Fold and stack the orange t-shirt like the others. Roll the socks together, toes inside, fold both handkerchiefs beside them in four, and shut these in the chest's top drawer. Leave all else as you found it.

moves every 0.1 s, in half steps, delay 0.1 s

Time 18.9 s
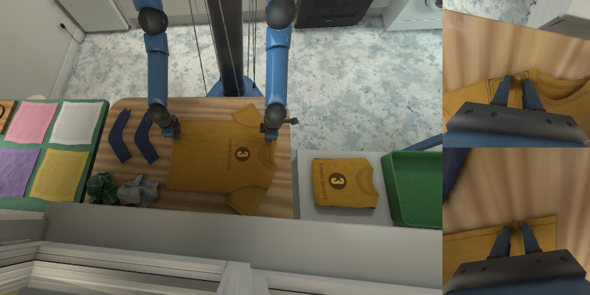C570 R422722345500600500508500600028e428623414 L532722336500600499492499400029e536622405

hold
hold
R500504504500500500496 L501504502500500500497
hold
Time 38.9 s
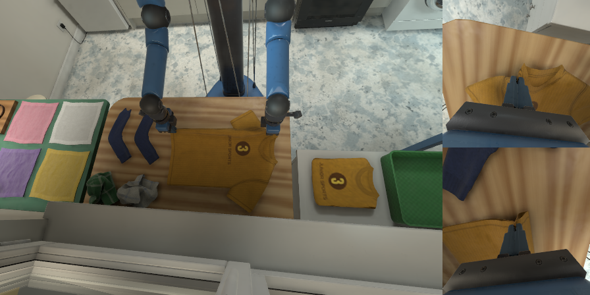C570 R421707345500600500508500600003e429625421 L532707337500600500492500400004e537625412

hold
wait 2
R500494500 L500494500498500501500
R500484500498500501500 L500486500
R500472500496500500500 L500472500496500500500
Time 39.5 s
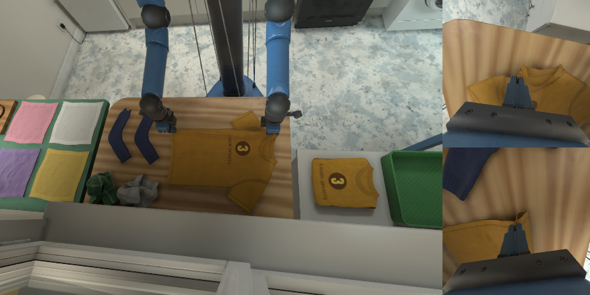C570 R421707345500600499508501600003e429625421 L532707336500600500492500400004e537625413

R500460500494500501500 L501460497493500499500
R499450498491500500500 L501450497491500500500
R499444498489500501500 L501444497491500500500
R498442496489500501500 L501442497491500500500
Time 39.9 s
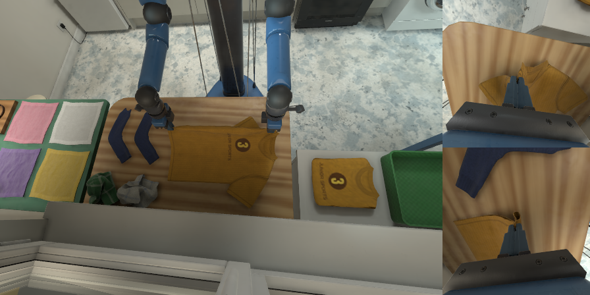C570 R421697344500600494508506599003e429626426 L532697336500600494492494400004e537626417

R498442496491500500500 L500442496489500501500
R498442496491500500500 L500442496489500501500
R500442496489500501500 L500442496489500501500
R500442496489500501500 L500442496491500500500
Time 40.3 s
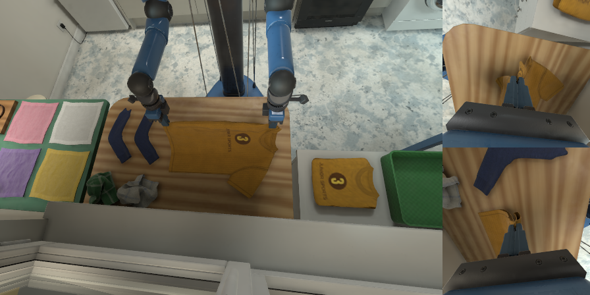C570 R421684344499599486507514599003e429627431 L532684335499599486492486401004e537627422

R499440498489500501500 L501442497491500500500
R499440498487500502500 L501440497487500502500
R500442500485500501500 L499440498485500501500
R500442500483500502500 L501442502482500500500
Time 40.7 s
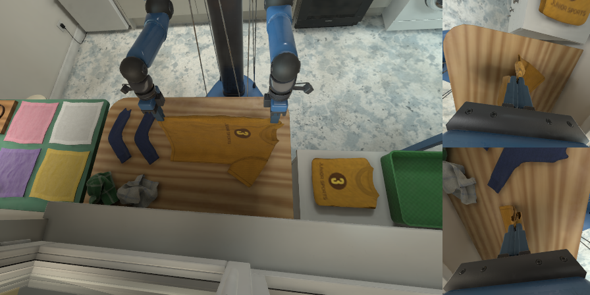C570 R421671343498597477507523597003e430627435 L532671334498597478492478403004e537627425

R499440503482502500500 L501440502480500501500
R499440503480500501500 L501440502480500501500
R499440503480500501500 L501440502480500501500
R501442502480500501500 L499440503480500501500
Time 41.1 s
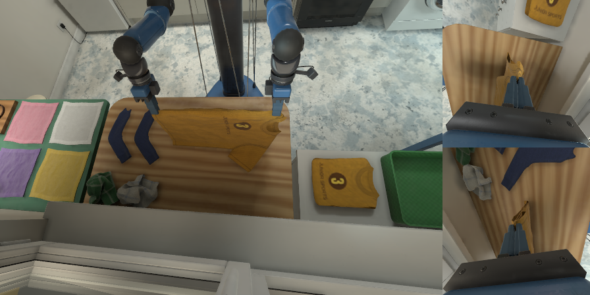C570 R421658344497593464507536593003e430627440 L532658335497593464493464407004e538627431

R501440502480500501500 L499440503481500503500
R499440503480500501500 L501440502481500503500
R499440503480500501500 L501440502480500501500
R499440503481500503500 L501440502480500501500
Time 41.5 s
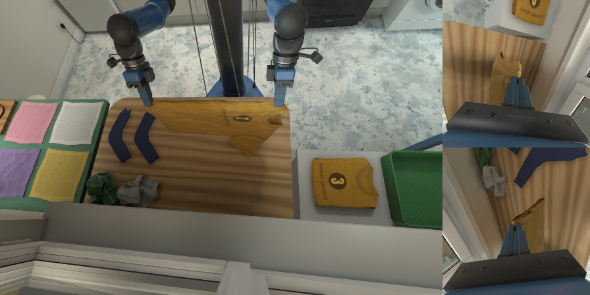C570 R421645344497587450507550587003e431627445 L532645335496587451493451413004e538627436

R501440502481500503500 L501440502480500501500
R501446502482500500500 L501446502482500500500
R499454503485500501500 L501454502485500501500
R499466503489500501500 L500468500489500501500
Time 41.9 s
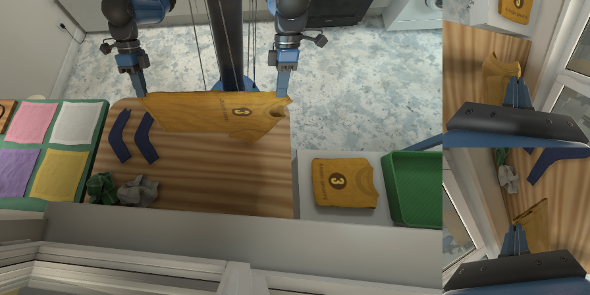C570 R421633345496579439506561579003e431627448 L532632336495580440494439421004e538627439

R500480500494500501500 L500480500493500499500
R499490498496500500500
L500498500498500501500
R500500500
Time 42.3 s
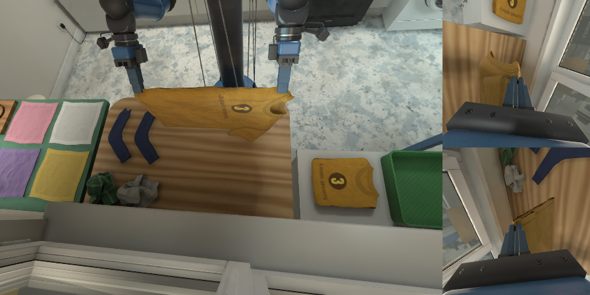C570 R421628345495577436506564576003e431627449 L532629336495577436494436423004e538627440

hold
hold
hold
hold
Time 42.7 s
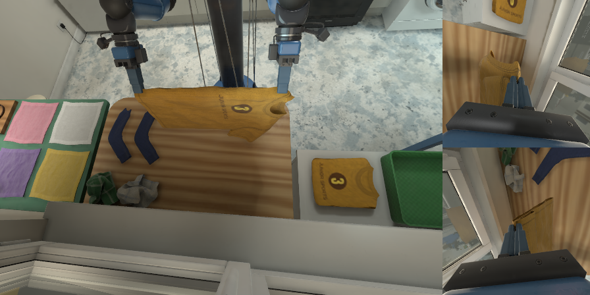C570 R421629345495577436506564576003e431627449 L532629336495577436494436423004e538627440

hold
hold
hold
hold
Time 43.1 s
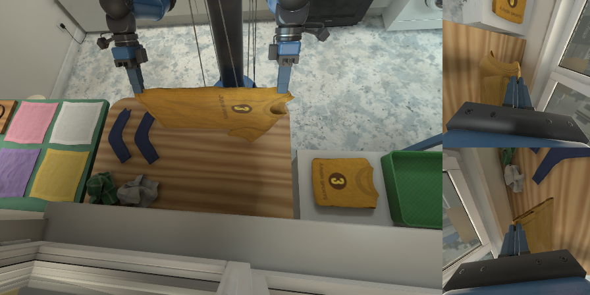C570 R421629345495577436506564576003e431627449 L532629336495577436494436423004e538627440

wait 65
R501502497 L501502497
R500506491 L500506491
R498514483502500499500 L498512483502500499500
R497520477503500501500 L499520476504500498500
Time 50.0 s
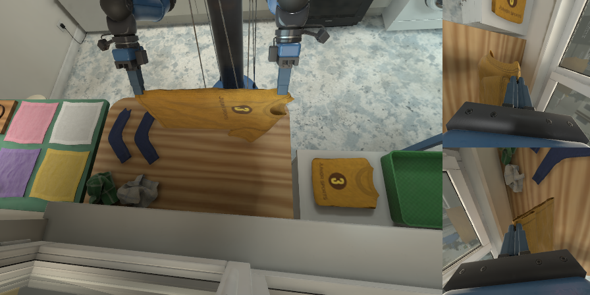C570 R421630344495577436506564577003e431627449 L532630334495577436494436423004e538627440

R498526470504500500500 L498526470504500500500
R498528465504500500500 L499530467504500500500
R496530466504500500500 L499532467504498500500
R497532468 L499532467
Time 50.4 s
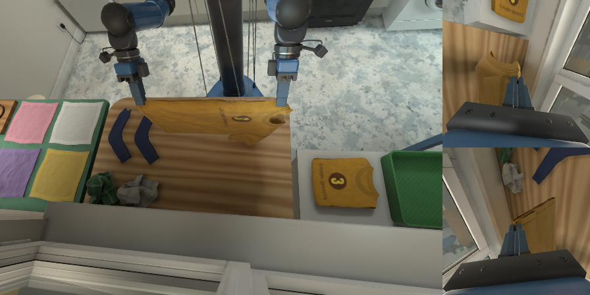C570 R420636337496579439506561579003e431627443 L531636328495579439494439421004e538627434

R498534470503502501500 L497532468502500499500
R498534470504502500500 L498532470504500500500
R497532468 L498532470504500500500
R497532468502500499500 L497532468
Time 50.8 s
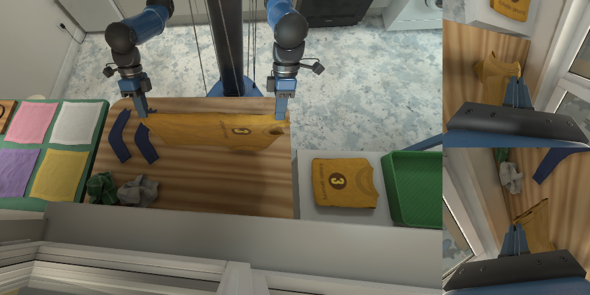C570 R420643330495581441507559581003e430627438 L531643320496581442494442419004e538627429

R499532467504500500500 L497534468502500499500
R497532468504500500500 L499532467504500500500
R497532468503500501500 L499532467504500500500
R497532468503500501500 L497532468
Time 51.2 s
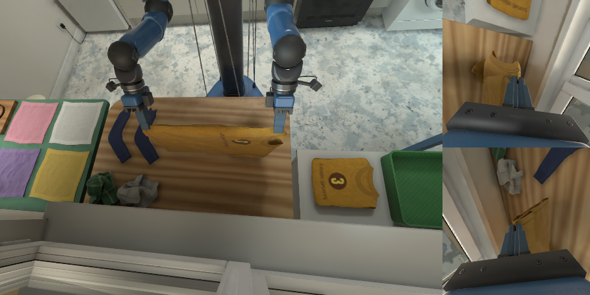C570 R419651322495583444507556582003e429627432 L530651313496583444494444417004e537627423

R499532467504500500500 L498534470503500501500
R497532468504500498500 L498532470504500500500
R498534470504500498500 L499532467504500498500
R498534470 L497534468504500498500
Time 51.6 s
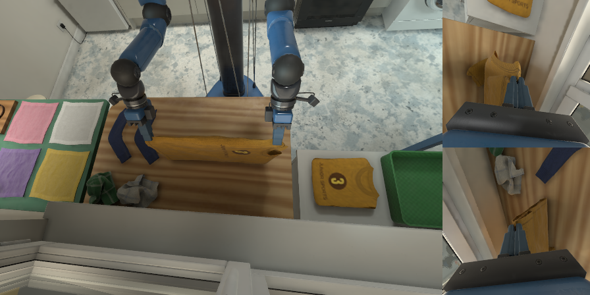C570 R419658315496584446507554584003e429626425 L530659306496585447494447416004e537625416

R499532467503500501500 L497532468504500500500
R497532468504500500500 L498532470
R497532468504500500500 L500532469503500501500
R497532468504500500500 L499532467504500500500
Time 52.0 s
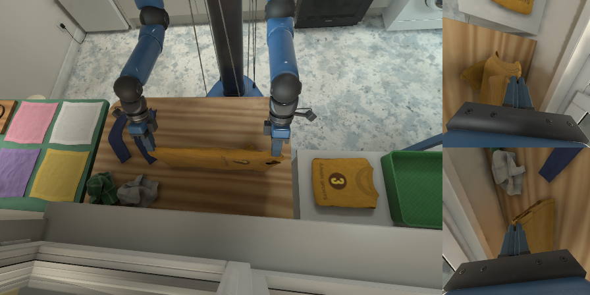C570 R418666307496586449507551586003e428624418 L529666299496586449493449414004e536624409

R498532470 L499532467
R498532470503500501500 L498532470504500498500
R499528471503500501500 L498528474
R499522476502500499500 L497522477503500501500
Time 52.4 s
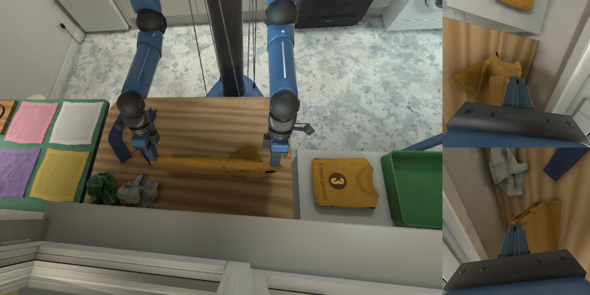C570 R418674300496587452507549587003e427621410 L528674291496588452493452413004e536621400

R499516485502500499500 L499516485
R498508492 L500510491
R499504498
hold
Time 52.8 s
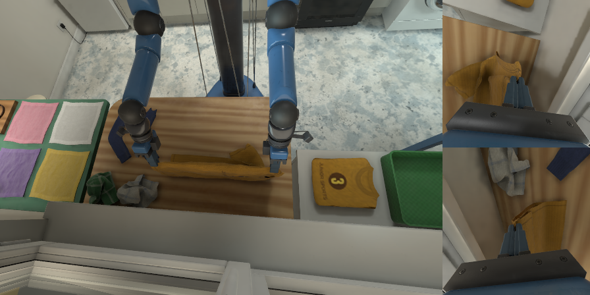C570 R417677297496588452507548588003e427619405 L528677288496588453493453412004e536618396

L501498502502500499500
hold
R500498500502500499500 L500500500
hold
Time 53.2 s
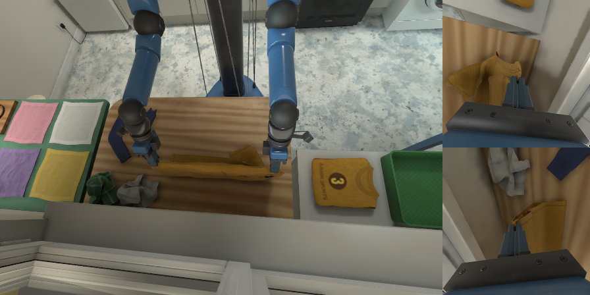C570 R417677297496588452507548588003e427619405 L528677288496588453493453412004e535618395

hold
hold
hold
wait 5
R500502504 L500502504
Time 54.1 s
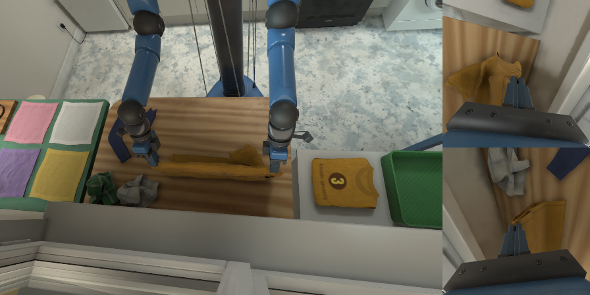C570 R417677297497588453507547588003e427619404 L528677288496588453493453412004e535618395

R500506509 L502506508
R500510513498500501500 L501510515497500499500
R501516520496500502500 L501514520496500500500
R502520526496500500500 L501520524496500500500
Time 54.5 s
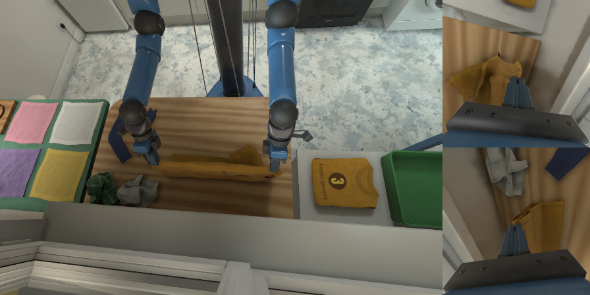C570 R417678299497588453507548588003e427620406 L528679290496588453493453412004e536619397

R501522529496500500500 L504524529496500500500
R502526530496500500500 L502524530496500500500
R502526530496500500500 L502524530496500500500
R502524530496500500500 L502524530496500500500
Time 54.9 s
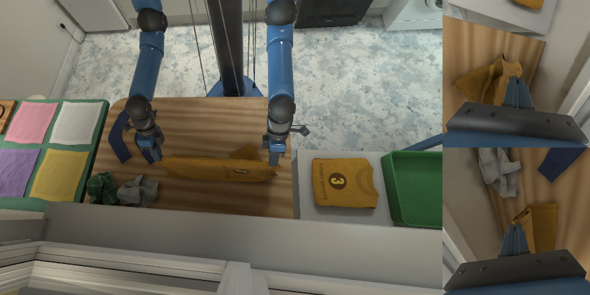C570 R418683305496586450507550586003e428623413 L529684296496587450493450414004e536622404

R502524530496500502500 L502524530496500500500
R502524530496500502500 L501524529496500500500
R501524529496500500500 L502526530496500502500
R501526529496500500500 L502526530496500502500
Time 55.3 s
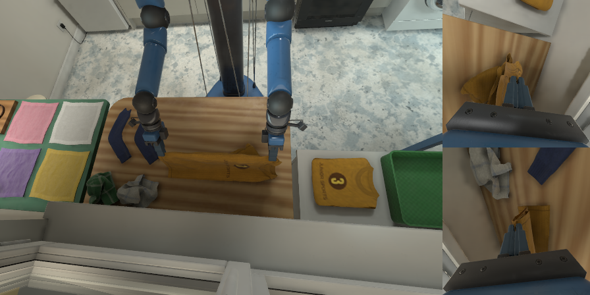C570 R419689311496585447506553585003e428625420 L529689302496585447493447415004e537624412

R502526530496500500500 L504524529496500500500
R502526530496500500500 L502524530496500500500
R502526530496500500500 L501524529496500500500
R501526529496500500500 L501526529496500500500
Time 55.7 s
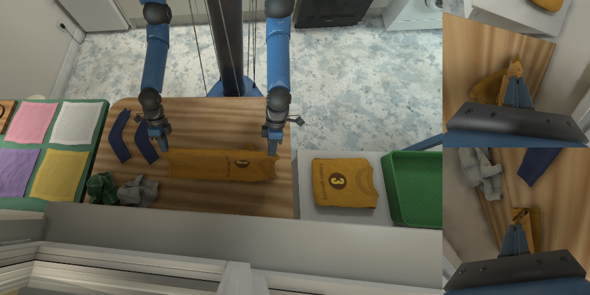C570 R419695318496583444506556583003e429626427 L530695309495583445494445417004e537626419

R501526529496500500500 L504526529496500500500
R501526529 L503526528496500500500
R501526529496500502500 L501528529496500500500
R503526528496500500500 L501526529496500500500
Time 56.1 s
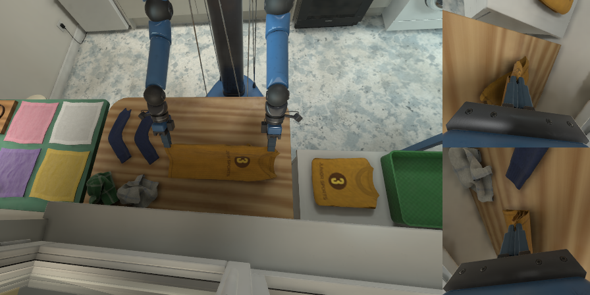C570 R419701324496582442506558581003e430627433 L530701315495582442494442419004e537627424

R503526528496500500500 L502526530496500500500
R501526529496500500500 L503526528
R502526530496500500500 L503526528496500500500
R501526529496502500500 L503526528
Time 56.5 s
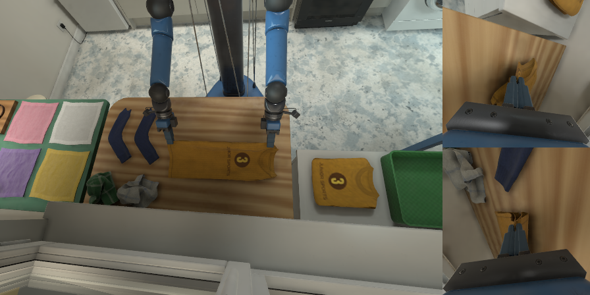C570 R420707330496580440506560580003e430627438 L531707321495580440494440420004e538627429

R501526529496500502500 L501526529496500500500
R503526528496500500500 L501526529
R503526528496500500500 L501526529496500500500
R502524526 L502522526
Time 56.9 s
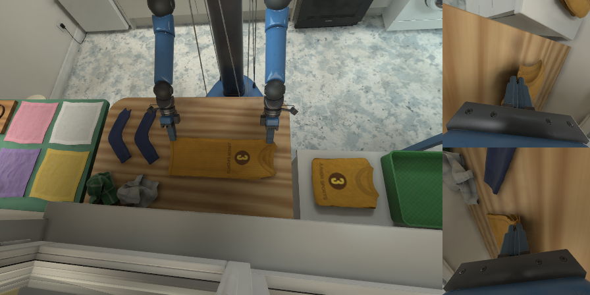C570 R421712336495578437506563578003e430627442 L531713328495578438494438422004e538627434

R501518520498500501500 L503520523496500502500
R501514515497500499500 L503514514
R500508509 L502508508
R500504504498500501500
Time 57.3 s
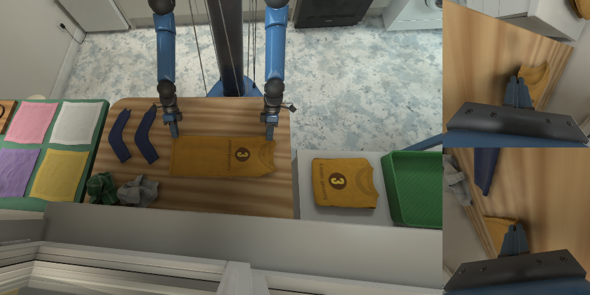C570 R421717341495577436506564576003e431627444 L532717332494577436494436423004e538627436

hold
L500500500
hold
hold
hold
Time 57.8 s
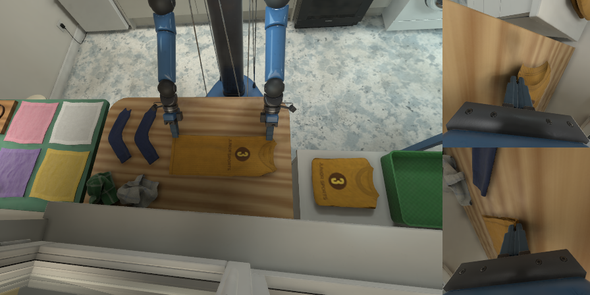C570 R421718341495576436506565576003e431627445 L532717333494577436494436423004e538627436

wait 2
R498498501500500500520 L500500500499500498520
hold
R500500500
hold
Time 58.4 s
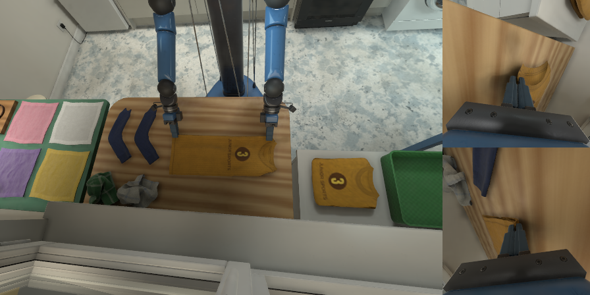C570 R421717341495576436506565576003e431627445 L532718333495577436494436424013e538627436

hold
hold
hold
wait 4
R500494504 L500494504
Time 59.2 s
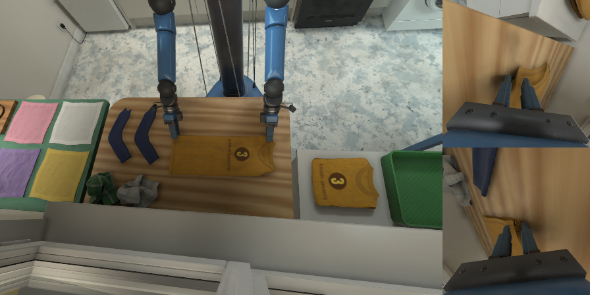C570 R421717341495576436506565576023e431627445 L532718333495577436494436424024e538627436

R500490509 L500488509
R500484513 L500484513
R501480515 L501480515
R502476517 L500476518
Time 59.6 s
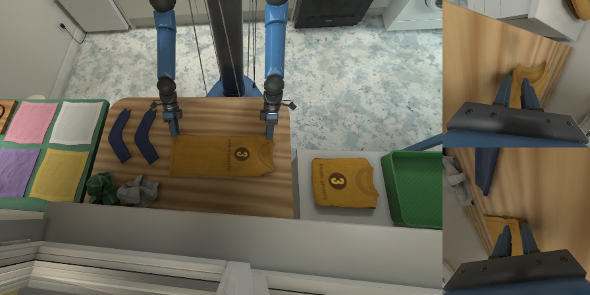C570 R421715343495576436506565576023e431627448 L532715335495577436494436424024e538627439

R505474513500502500503 L498474519501498502500
R507472510503506496500 L497472515504492503500
R511472503507512492505 L495472512507486505505
R513474495512520489500 L490474507512482510500
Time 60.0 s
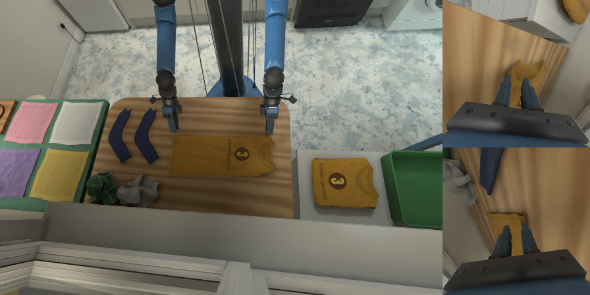C570 R422709346494577437510563577028e431627453 L531709338496578437498437422024e539627445

R519474488514526488500 L487474502515476512507
R520472483515528486500 L486474498517472511500
R520474483515528486505 L486474498517472511510
R522472482515528486500 L485474501518472513500
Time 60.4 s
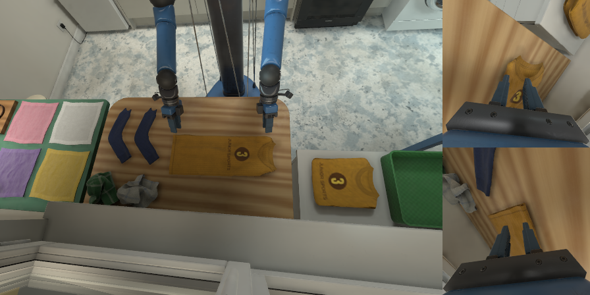C570 R426703344491584447531553579033e430627451 L529703339501584446518447417034e540627445

R522472482515526486500 L482474500518472513500
R524472481514526484500 L482472500517472511500
R524474481514528484505 L484472499517474511505
R522474482515528486500 L484472499516474514500
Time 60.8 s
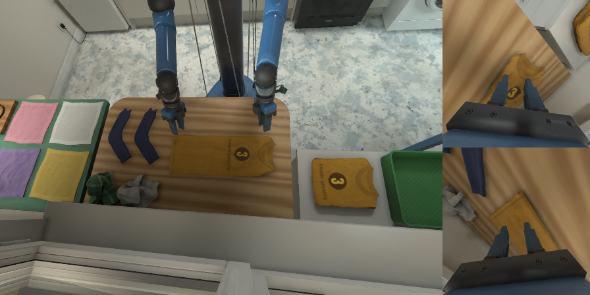C570 R431697340491591458552540575038e430627443 L525697339503591458540461417039e539627441

R522472482517526485503 L482474500516472514503
R523474484517526485500 L482474500517472511500
R523474484515526486500 L484474499517474511500
R520478485511524487500 L486478498514476511500
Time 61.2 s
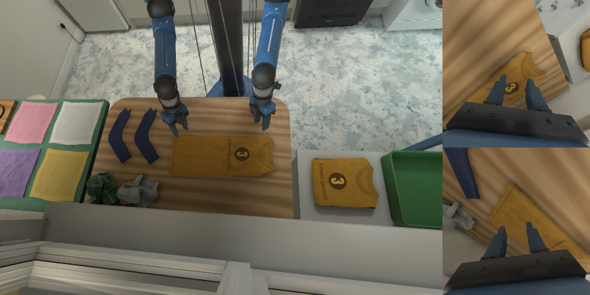C570 R436692336495596471571524566041e431627433 L521691339501596471560476424042e538627435

R516480487511520490500 L487482500514480509500
R513486491510514493500 L489484501510486506500
R510488493506508495503 L494488501506492504503
R505492497501504497500
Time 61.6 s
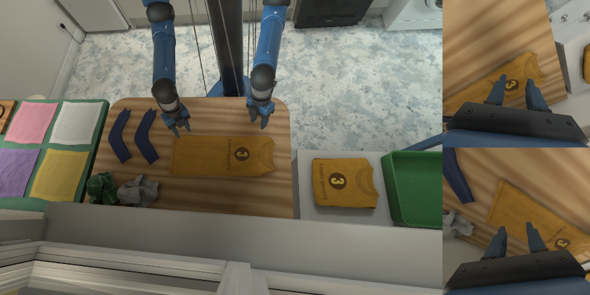C570 R440688333498598479581514558041e432626426 L519688339499598479571486431042e537627430

hold
R501500502500500500500
R500500500
hold
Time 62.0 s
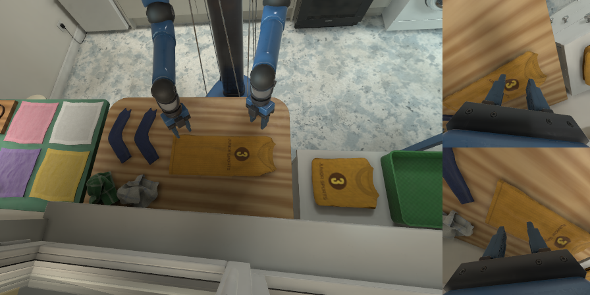C570 R440687333499598479581513557044e432626425 L518687339499598480571487431045e537627429

hold
R501502502500504500500 L495502496501496502500
R504506503500506500500 L491506491501492502500
R510514506501512497500 L482510482501488502500
R514520506503520496500 L473516473504482503500
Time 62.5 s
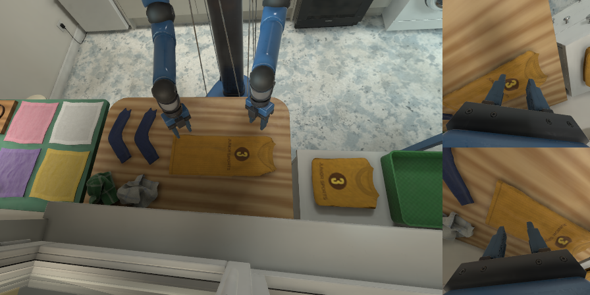C570 R440688333498598479583513555044e433626425 L517688338498598480573488433045e536627428

R520526508502524495500 L467520465506476504500
R522528509502528495503 L461524459506470504503
R523530510504530494500 L457526457506468504500
R525530510504532494500 L458526458506470504500
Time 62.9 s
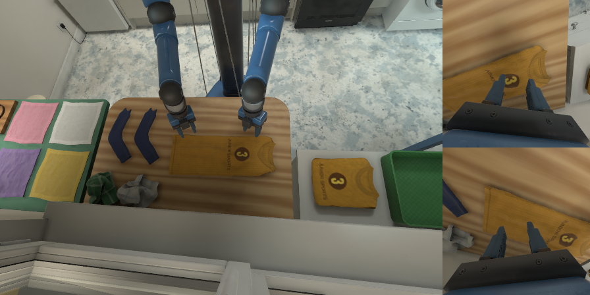C570 R445693335498598481591510539044e433626424 L510693331500599484584492447045e533625417

R525530510502532495500 L458526458506470504500
R525530510502530495500 L458526458505468504500
R523530510504530494500 L458526458505468504500
R523530510504530494500 L458526458506470504500
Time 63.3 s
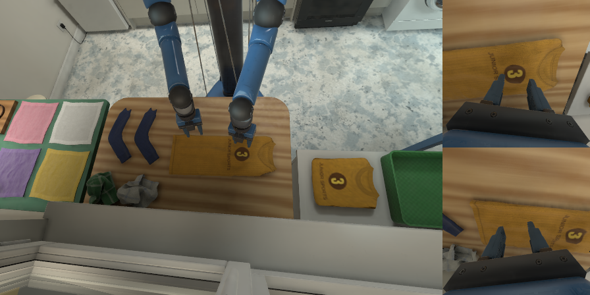C570 R450700337498599483599505516047e435625423 L501699322500599488595496469048e526620401

R521526510502526495500 L463522463505474504503
R517522507500522496503 L469518471505478504500
R512514505501514497500 L480512483504486503500
R508506503501508497500 L488506490501492502500
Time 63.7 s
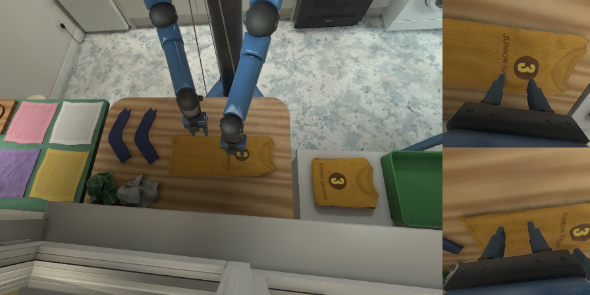C570 R455706339498599485600501496047e436625421 L493704314500600493599499488048e519610385

R504502503
hold
R501500502500500500500 L500500500500500500500
hold
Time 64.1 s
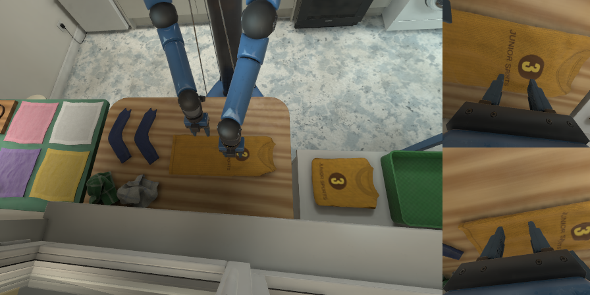C570 R455707339499599486600500492050e436625421 L491705312499600493600500492051e517607381

hold
hold
L501498502
R500498500
